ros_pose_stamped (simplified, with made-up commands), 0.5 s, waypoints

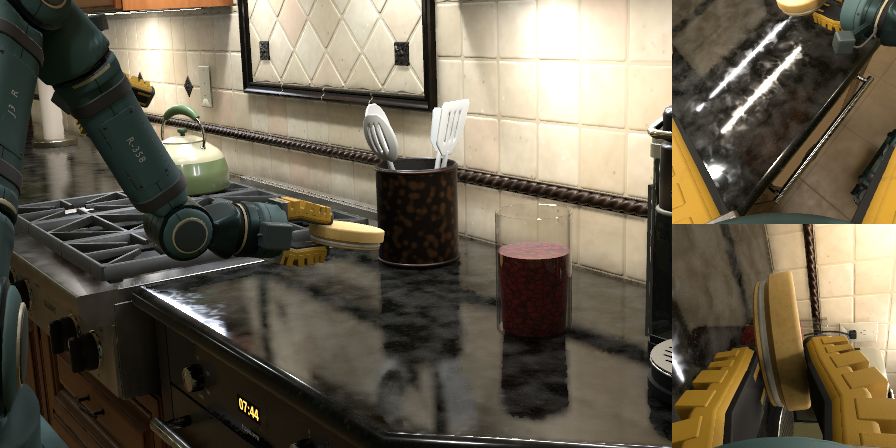R 562 72 153, 98 0 -21, 21 0 98, 22. L 410 329 306, 54 -54 -64, -81 -54 -23, 87. Camera -63 -1004 439, 51 83 -22, 85 -53 -5
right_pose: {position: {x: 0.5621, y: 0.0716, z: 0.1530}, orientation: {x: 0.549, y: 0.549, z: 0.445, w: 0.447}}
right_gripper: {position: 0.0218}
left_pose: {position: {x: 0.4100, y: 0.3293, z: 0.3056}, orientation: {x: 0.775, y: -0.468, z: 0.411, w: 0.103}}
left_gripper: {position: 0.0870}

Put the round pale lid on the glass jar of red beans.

right_pose: {position: {x: 0.7122, y: -0.0340, z: 0.2298}, orientation: {x: 0.600, y: 0.597, z: 0.375, w: 0.377}}
right_gripper: {position: 0.0064}
